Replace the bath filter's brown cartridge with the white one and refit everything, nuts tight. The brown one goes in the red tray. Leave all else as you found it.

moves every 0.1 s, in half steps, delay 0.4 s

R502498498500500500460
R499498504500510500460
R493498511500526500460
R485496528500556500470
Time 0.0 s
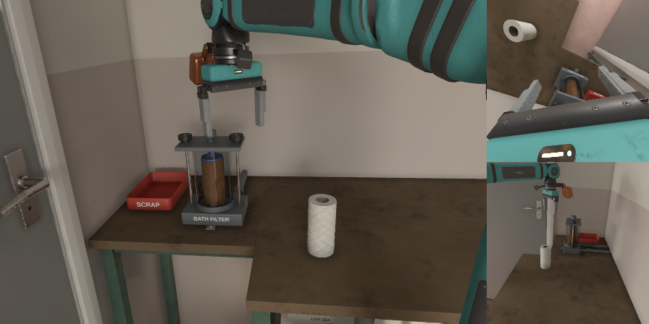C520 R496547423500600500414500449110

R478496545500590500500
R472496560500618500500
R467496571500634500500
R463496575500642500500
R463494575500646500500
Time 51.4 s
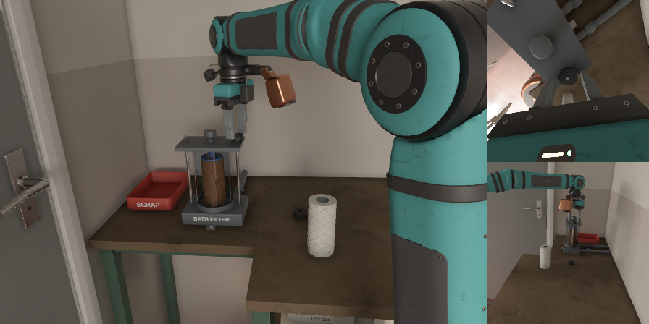C520 R496561460501600500550500587048

hold
R500498498500500500466
hold
hold
hold
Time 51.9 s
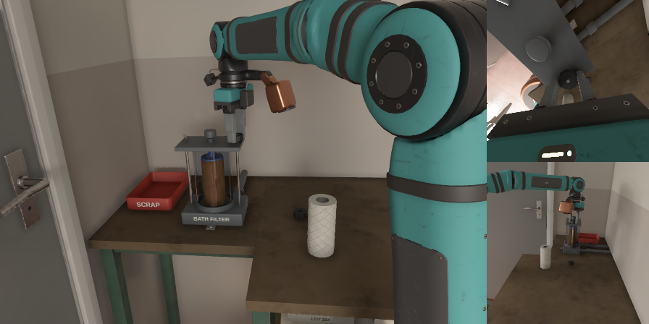C520 R495563460500600500550500587034

hold
R499498496500454500500
R499498496500408502500
R499498496500368502500
R499498496500352502500
R499498496500346502500
R499498496500344502500
R499498496500344500500
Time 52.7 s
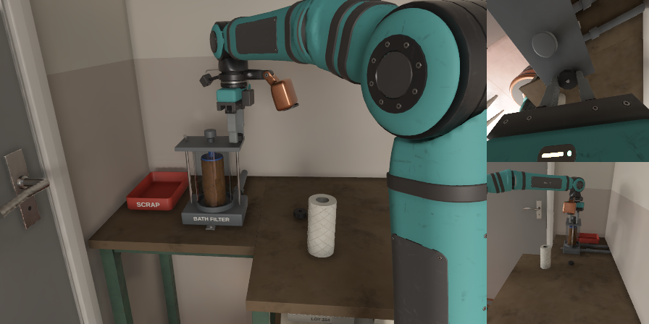C520 R496563460500600500526500597032

R499498496500344500500
R499498496500344500500
R499498496500344500500
R499498496500344500500
R499498494500344500500
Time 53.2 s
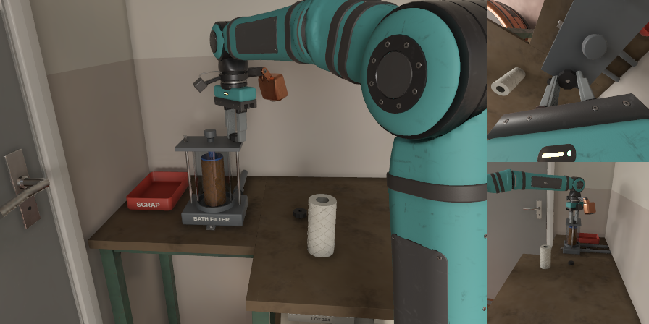C520 R496563460500600500431500573032

R501498494500344500500
R501498494500344500500
R501498496500344500500
R501498496500344500500
R501498496500344500500
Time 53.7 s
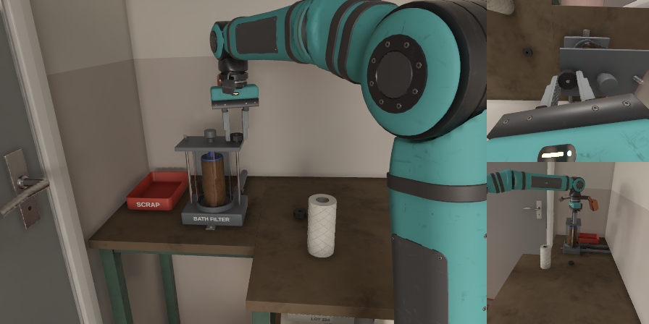C520 R495563460500600500401500488032

R501498496500344500500
R501498496500344500500
R501498496500344500500
R501498496500344500500
R501498496500344500500
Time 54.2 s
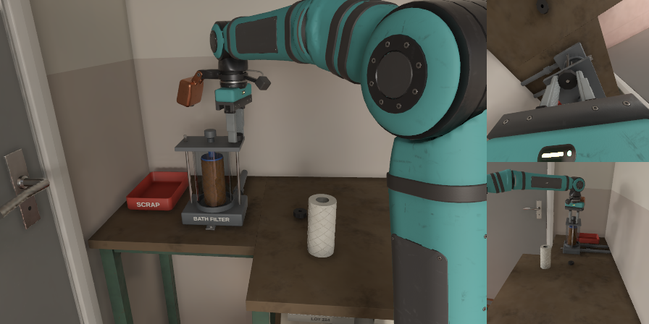C520 R495563460500600500470500404032

R501498496500344500500
R502498498500346500500
R502498498500346500500
R502498498502352500500
R502498498502390500500
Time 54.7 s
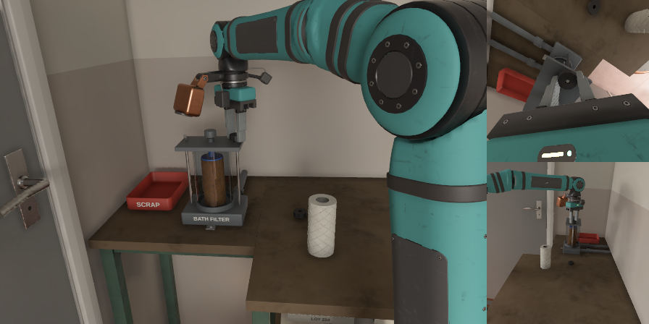C520 R495563460500600500568500426032

hold
hold
hold
hold
hold
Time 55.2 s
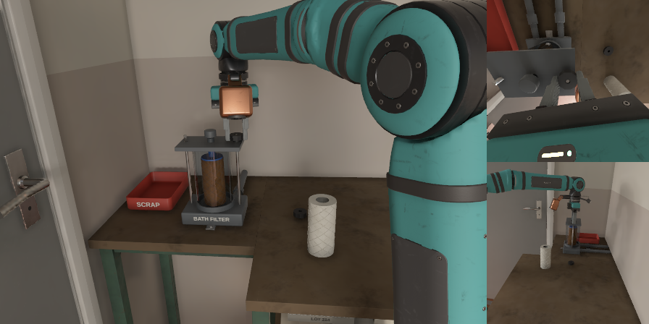C520 R495563460500600500599500511032

R500498498500500500511
hold
hold
hold
R502498498502506500500
R502498498502542500500
